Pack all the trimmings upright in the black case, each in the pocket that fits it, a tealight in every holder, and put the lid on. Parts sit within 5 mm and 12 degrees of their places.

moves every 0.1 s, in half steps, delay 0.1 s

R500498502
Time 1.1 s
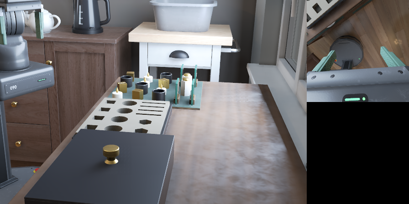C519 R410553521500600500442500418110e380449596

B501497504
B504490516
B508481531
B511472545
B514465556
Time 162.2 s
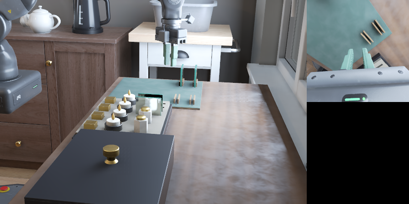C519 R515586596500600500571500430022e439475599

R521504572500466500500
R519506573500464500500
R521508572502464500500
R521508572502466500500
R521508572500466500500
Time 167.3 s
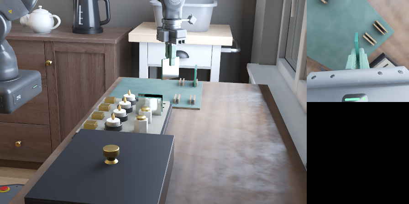C519 R514587595500600500558500418007e439475600

R477498430500534500500
R477498432500534500500
R475498432500536500500
R475500432500536500500
R475502432500536500500
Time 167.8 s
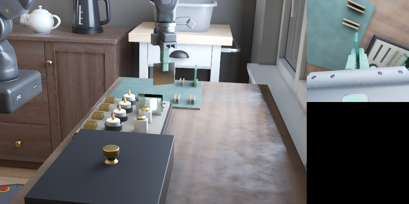C519 R508587576500600500527500404007e436472590

R477502432500534500500
R475504432500534500500
R477506432498536500500
R478510434498534500500
R478516438500522500500
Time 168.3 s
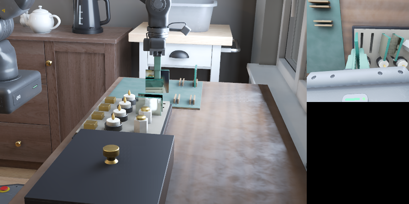C519 R503589558500600500493500400007e435471581

R481520446500510500500
R486522463
R492518483
R495510494
hold
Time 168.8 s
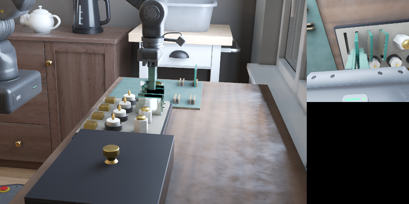C519 R499594547500600500486500401007e436473574

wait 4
R498498502
hold
hold
hold
R500502502
R500506502
R498510502
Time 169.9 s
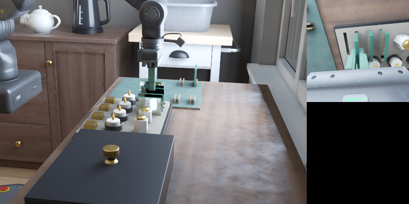C519 R499595547500600500486500401007e437473574

R498514500
R498524500
R498532500
R498524500
hold
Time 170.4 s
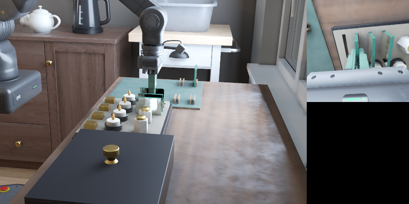C519 R499601547500600500486500401007e440476574

hold
R498498500500500500509
hold
hold
hold
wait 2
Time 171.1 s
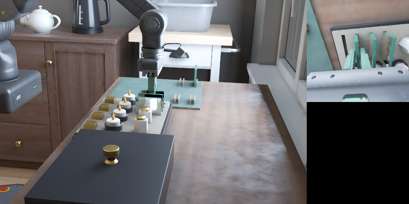C519 R499602547500600500486500401016e440477573

hold
R500488500
R500476500
R498466502
R498460504500498498505
R508452521500490498500
